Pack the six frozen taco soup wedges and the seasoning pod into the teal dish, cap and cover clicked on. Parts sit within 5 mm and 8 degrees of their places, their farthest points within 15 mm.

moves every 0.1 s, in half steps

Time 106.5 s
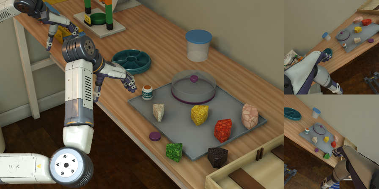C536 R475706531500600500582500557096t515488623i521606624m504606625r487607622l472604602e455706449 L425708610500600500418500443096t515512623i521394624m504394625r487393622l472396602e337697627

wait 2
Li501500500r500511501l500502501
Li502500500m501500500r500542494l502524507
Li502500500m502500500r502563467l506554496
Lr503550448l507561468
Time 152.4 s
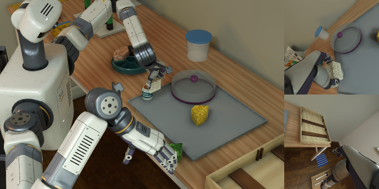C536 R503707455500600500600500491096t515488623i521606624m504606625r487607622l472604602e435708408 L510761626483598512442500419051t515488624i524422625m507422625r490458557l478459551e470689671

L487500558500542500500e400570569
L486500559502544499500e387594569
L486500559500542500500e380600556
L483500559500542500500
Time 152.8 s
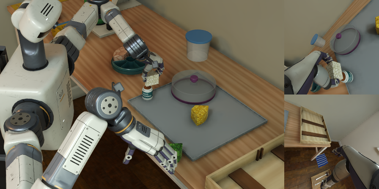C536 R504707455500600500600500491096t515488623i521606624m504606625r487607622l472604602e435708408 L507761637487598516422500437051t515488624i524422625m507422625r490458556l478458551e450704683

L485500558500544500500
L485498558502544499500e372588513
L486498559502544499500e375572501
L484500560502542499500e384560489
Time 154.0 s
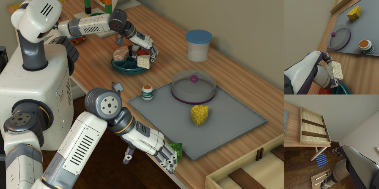C536 R503707455500600500600500491096t515488623i521606624m504606625r487607622l472604602e435708408 L500761670503598520401500516051t515488624i524422625m507422625r490458556l478458551e397736679

L486500559502542499500
L486500559502542499500
L486502559503544500500
L484502560501544502500e510502503
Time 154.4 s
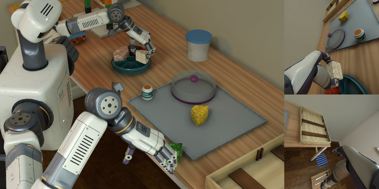C536 R503707455500600500600500491096t515488623i521606624m504606625r487607622l472604602e435708408 L498761681509598519409500542051t515488624i524422625m507422625r490458556l478458551e395736678

L486504556500542500500e516502506
L488504553500538500500e519504506
L491508543502532499500
L492510530503522500500
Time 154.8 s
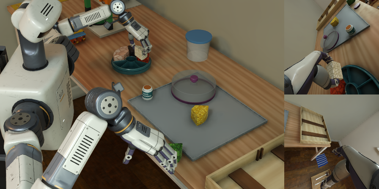C536 R503707455500600500600500491096t515488623i521606624m504606625r487607622l472604602e435708408 L496762691514598516422500563051t515488624i524422625m507422625r490458556l478458551e398737679

L496510518501512502500
hold
L500500503500502500500
hold
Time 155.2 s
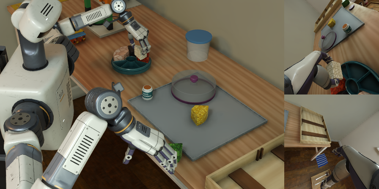C536 R503707455500600500600500491096t515488623i521606624m504606625r487607622l472604602e435708408 L495764693514598516426500567051t515488624i524422625m507422625r490458556l478458551e399736680

hold
L500520497
L504542495
L502554496
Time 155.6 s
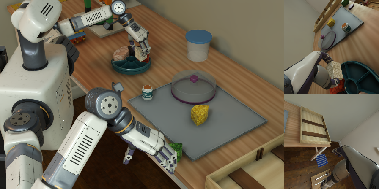C536 R503707455500600500600500491096t515488623i521606624m504606625r487607622l472604602e435708408 L495766693514598516426500568051t515488624i524422625m507422625r490458556l478458551e398737679

L502548499
L500542500
L499538498e497512495
L499530498e499512496
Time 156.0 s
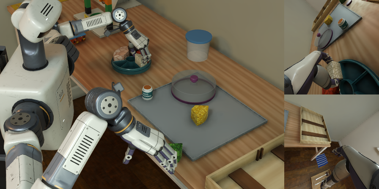C536 R503707455500600500600500491096t515488623i521606624m504606625r487607622l472604602e435708408 L495775693514598516426500568051t515488624i524422625m507422625r490458556l478458551e397738678

L500522500
hold
L500504500
hold
hold
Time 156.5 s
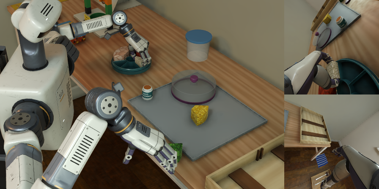C536 R503707455500600500600500491096t515488623i521606624m504606625r487607622l472604602e435708408 L495779693514598516426500568051t515488624i524422625m507422625r490458556l478458551e397739678

Lt501488499i499506500m499506499
Lt499500500i500501500m500501500
Lt500502500i500498500m500498500
Lt500504500i500496500m501496500
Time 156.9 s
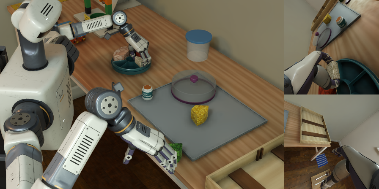C536 R503707455500600500600500491096t515488623i521606624m504606625r487607622l472604602e435708408 L495779693514598516426500568055t515491624i524421625m506421625r490458556l478458551e397739678

Lt500508500i500488500m500488500r500501502l500501501
Li500490500r500503503l501503503
Lt500503500m500493500r500502506l501502505
Lr500501504
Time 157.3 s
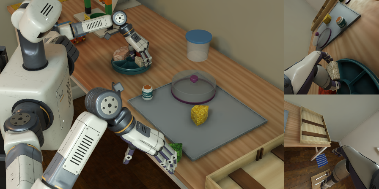C536 R503707455500600500600500491096t515488623i521606624m504606625r487607622l472604602e435708408 L495779693514598516426500568073t515498624i524410625m507410625r490460561l479461555e397739678

L500492500r500500503l500500502
L500476500t500499500r500500502l500500503
L508456487r500500502
L523440464498500501500m499500500r500500502l500500503
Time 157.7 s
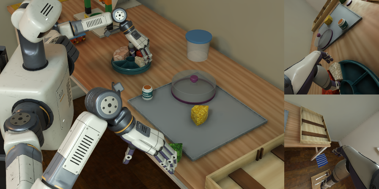C536 R503707455500600500600500491096t515488623i521606624m504606625r487607622l472604602e435708408 L496773692514598516426500568072t515497624i524410625m507410625r490460564l478461558e397738678

L542442435497498502500r500500502e529480516
L556458413495498503500r500500502l501500501e541478520
L566476399493496505500e550476521
L567488394493496505500e558468523
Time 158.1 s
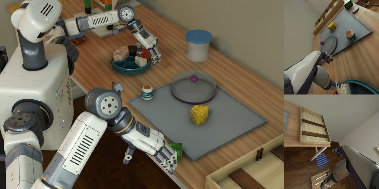C536 R503707455500600500600500491096t515488623i521606624m504606625r487607622l472604602e435708408 L505766678512598513425500567072t515497624i524410625m506410625r490460566l479461559e404734682

L568494395495496503500e562464522
L567498394495498503500e570458522
L568498395495498503500e580454519
L568500392493496505500
